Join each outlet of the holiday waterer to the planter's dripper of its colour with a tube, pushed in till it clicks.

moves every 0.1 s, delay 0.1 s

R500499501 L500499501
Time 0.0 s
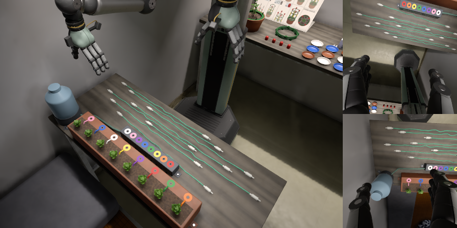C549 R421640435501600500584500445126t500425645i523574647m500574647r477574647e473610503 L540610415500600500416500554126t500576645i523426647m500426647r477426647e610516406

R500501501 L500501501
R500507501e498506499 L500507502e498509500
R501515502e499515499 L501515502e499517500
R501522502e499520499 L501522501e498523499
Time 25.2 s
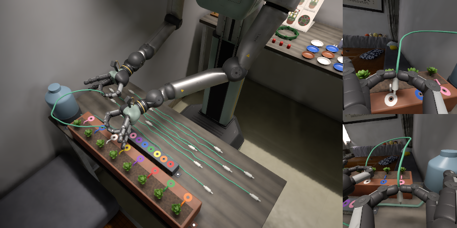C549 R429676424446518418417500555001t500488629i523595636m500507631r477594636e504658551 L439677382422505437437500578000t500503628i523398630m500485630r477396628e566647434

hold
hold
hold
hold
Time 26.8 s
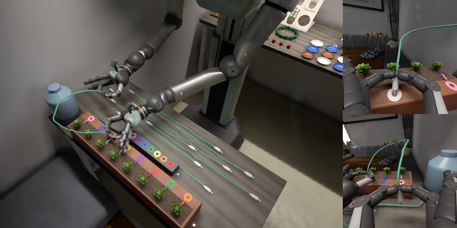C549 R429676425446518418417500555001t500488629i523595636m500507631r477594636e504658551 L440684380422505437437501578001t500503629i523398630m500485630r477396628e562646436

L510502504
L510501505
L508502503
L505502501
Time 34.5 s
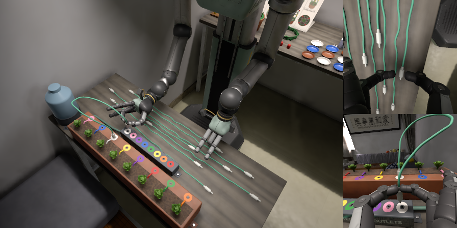C549 R455689397443504418418500557001t500488629i523595636m500507631r477594636e516659526 L547704384488598486563518575017t500518629i523399630m500484631r477399630e605659466

R500499501
L499499501
hold
hold
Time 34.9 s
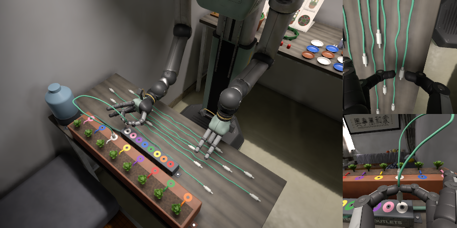C549 R455689397443504418418500557001t500488629i523595636m500507631r477594636e516659526 L547704384488598486563518575017t500518629i523399630m500484631r477399630e605659466

hold
R499505502500501500500
R498510503500502499500
R498510502
R499506501
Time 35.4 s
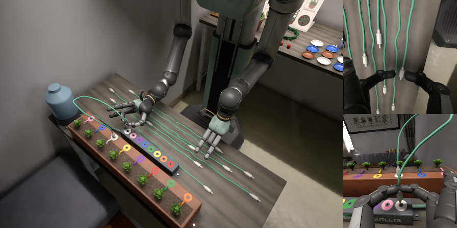C549 R455691397442504418418500558001t500488629i523595636m500507631r477594636e516659525 L547704384488598486563518575017t500518629i523399630m500484631r477399630e605659466

R499505499
R498504498
R498504498
R500503500
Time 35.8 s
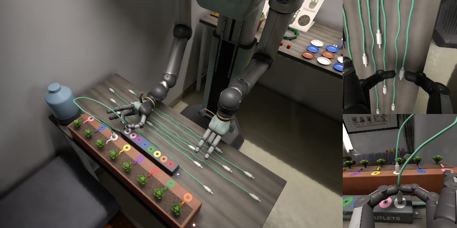C549 R454694397442504419419500558001t500488629i523595636m500507631r477594636e515658522 L547704384488598486563518575017t500518629i523399630m500484631r477399630e605659466

R502503503
R502504504
Rr500501500
R501503503
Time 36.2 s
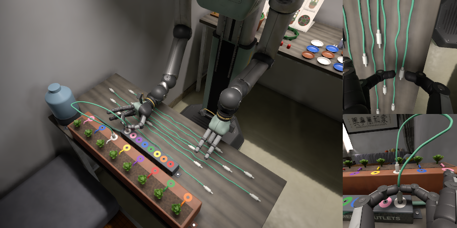C549 R454695397442504419419501558001t500488629i523595636m500507631r477594636e515658522 L547704384488598486563518575017t500518629i523399630m500484631r477399630e605659466

Ri500501499r500501499
hold
R501503502r500501499
Ri500501499
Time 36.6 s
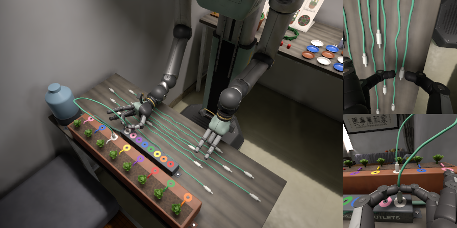C549 R454695397442504419419501558001t500488629i523595635m500507631r477595635e515658522 L547704384488598486563518575017t500518629i523399630m500484631r477399630e605659466

hold
hold
R502509504504500497500
R503515505508499495500
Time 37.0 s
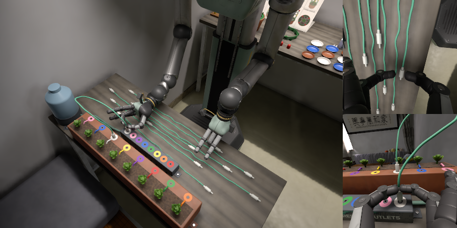C549 R454695397442504419419501558001t500488629i523596634m500507631r477596634e516658523 L547704384488598486563518575017t500518629i523399630m500484631r477399630e605659466

R503519506509499495500
R501522508508500496500 L500500501
R500523508
Rt500505498m500493496
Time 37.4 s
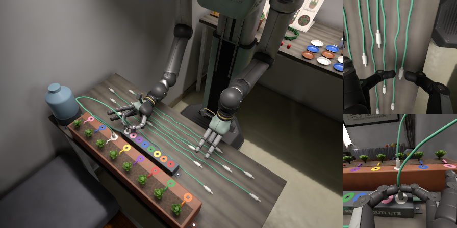C549 R455697397443513419418500557001t500488629i523596634m500507631r477596634e516658523 L547704385488598486563518575017t500518629i523399630m500484631r477399630e605659466

R501519507503500498500i500499501m500492495r500499501
R501518506
R500512505t500506497i500498501m500490494r500498501e497501504 L499499500
R500506504
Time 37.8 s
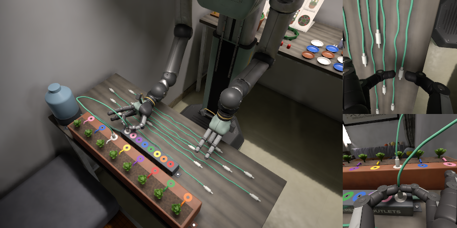C549 R455697397443514419418501557001t500488629i523596635m500507631r477596635e516658523 L547704385488598486563518575017t500518629i523399630m500484631r477399630e605659466

R500505504t500507496i500498501m500488493r500498501
R500504504
Rt500508495i500499501m500487491r500499501
hold
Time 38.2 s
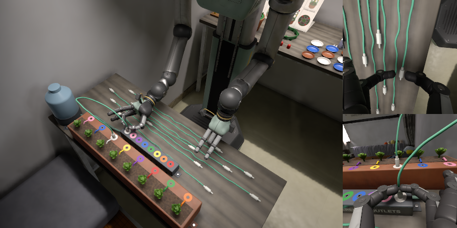C549 R455697397443516419418501557001t500488629i523593636m500507632r477594636e515659525 L547704384488598486563518575017t500518629i523399630m500484631r477399630e605659466

Rt500509494i500499501m500486490r500499501
R500504503t500506496i500502499m500491493r500501499
R501503503t500499499i500506495m500502497r500506495
R501502503t500494500i500509493m500509499r500509493
R501501503t500493500i500508494m500510499
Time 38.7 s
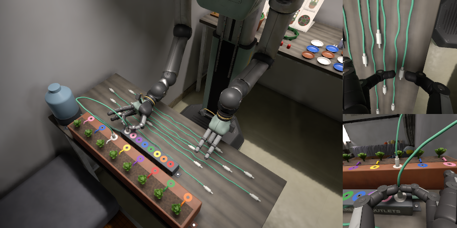C549 R455697397443516419418501558002t500488629i523596634m500508630r477596634e515659525 L547704384488598486563518575017t500518629i523399630m500484631r477399630e605659466

R502500503t500493501r500505496
R503499504t500494500
R505495507t500498500m500501500
R508492511
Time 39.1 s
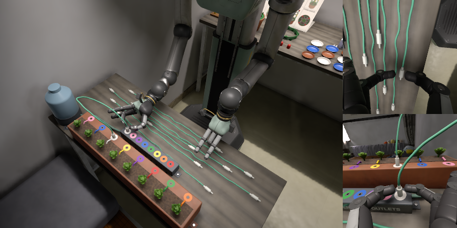C549 R455697399443517419418500557018t500481629i523603629m500517630r477602630e516659526 L547704384488598486563518575017t500518629i523399630m500484631r477399630e605659466

R509486514501500500500t500501500
R509482515503499501500
R507481517508497502500
R505482519513496503500
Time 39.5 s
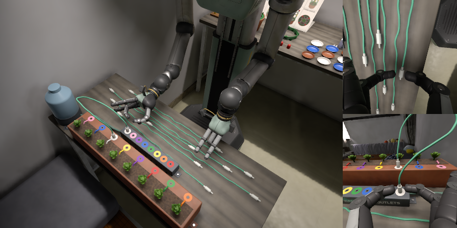C549 R459690405445521419417496556017t500482629i523603629m500517630r477602629e519659535 L547704385488598486563518575017t500518629i523399630m500484631r477399630e605659466

R503483520516495503500
R502484520517494503500
R502484520518494503500e488499517
R503484520519494503500
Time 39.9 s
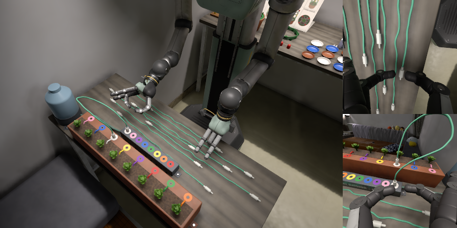C549 R460683414450539423413479545017t500482629i523603629m500517630r477602629e516659544 L547704385488598486563518575017t500518629i523399630m500484631r477399630e605659466

R503486519518494503500
R503488519517493503500
R502493518518492502500
R501498516518492501500
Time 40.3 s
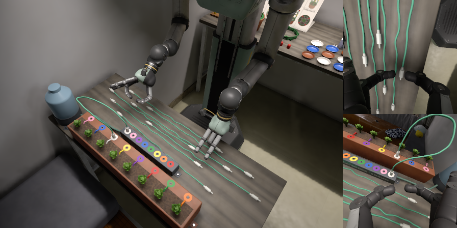C549 R461679422456557430411464528017t500482629i523603629m500517630r477602629e511659547 L547704385488598486563518575017t500518629i523399630m500484631r477399630e605659466

R502501516517492501500
R502501516517491501500
R502501516517491500500
R502502516517491500500
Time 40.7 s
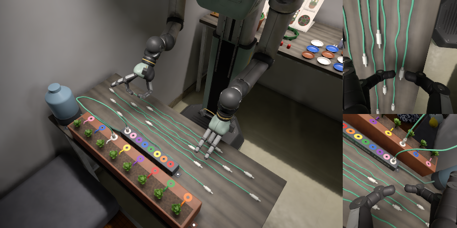C549 R462680429463573442409459506017t500482629i523603629m500517630r477602629e504658547 L547704385488598486563518575017t500518629i523399630m500484631r477399630e605659466

R503502516517491500500
R502503517518490500500
R498508521517489500500
R494513525515488500500
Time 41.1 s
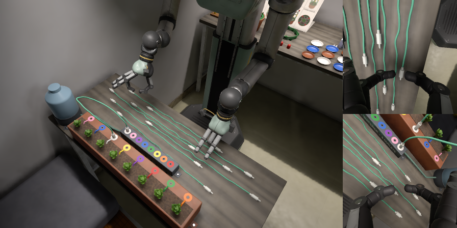C549 R462682437471585457410460482017t500482629i523603629m500517630r477602629e496657546 L547704384488598486563518575017t500518629i523399630m500484631r477399630e605659466

R492518530514487499500
R489522534513487499500
R487524536513486499500
R487524535513485499500
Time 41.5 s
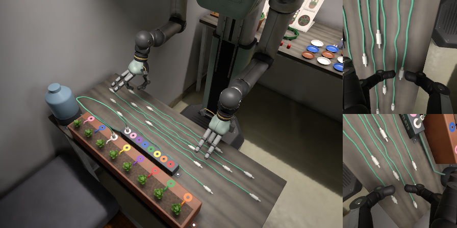C549 R458692451480593470416467456017t500482629i523603629m500517630r477602629e513659545 L547704385488598486563518575017t500518629i523399630m500484631r477399630e605659466

R488524533513485499500
R489523529512486499500
R492522521511485498500
R496519511510485498500
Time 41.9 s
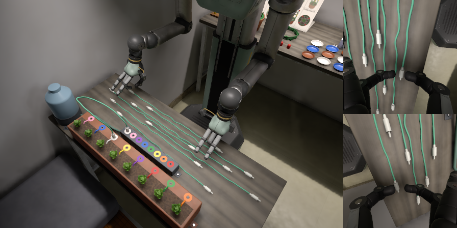C549 R453702464488598483428479433017t500482629i523603629m500517630r477602629e517659542 L547704385488598486563518575017t500518629i523399630m500484631r477399630e605659466

R499515505508488498500
R500510502505492498500
R501504501503496499500
R501500501501499500500
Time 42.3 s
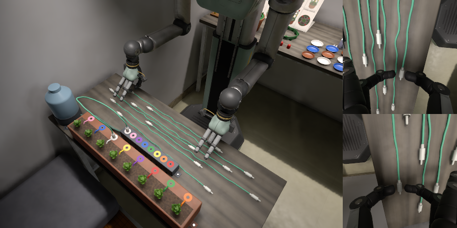C549 R453707465492599490438487423017t500482629i523603629m500517630r477602629e514659540 L547704384488598486563518575017t500518629i523399630m500484631r477399630e605659466

hold
hold
R500510498 L503516498502504498500
R500520497 L505531496504507497500
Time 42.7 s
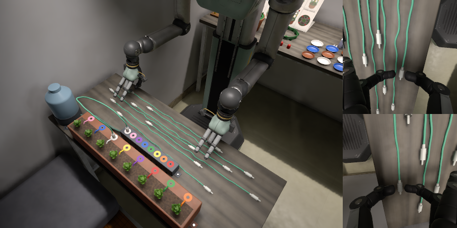C549 R453708465492599490438487423017t500482629i523603629m500517630r477602629e514659540 L547704384488598487564518575017t500518629i523399630m500484631r477399630e605659466

R500519498 L504527496503505498500
R500512500 L502516499
L501506501
R501504501t500499502
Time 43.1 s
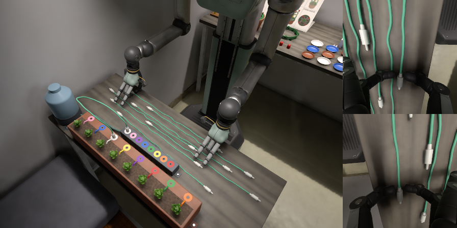C549 R453714464492599490438487423016t500483627i523603629m500517630r477602629e514659540 L548714383490599491569514571016t500517627i523399630m500484631r477399630e602659465

R500503500 Lt500501502
Rt500498503
Rt500499503m500499500 Lm500502500r500499499
Rt500502502m500495500 Lt500497502m500505500
Rt500503502
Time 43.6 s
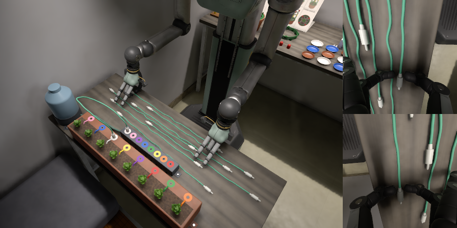C549 R453714464492599491438488423015t500483627i523603629m500516630r477602629e514659540 L548714383490599491569514571016t500517627i523399630m500483630r477399631e602659465

Rm500495500 Lm500500501r500498498
Rt500502502m500495500 Lt500497501m500499500
Rt500502502m500495500
Rt500502502m500495500 Lt500498501
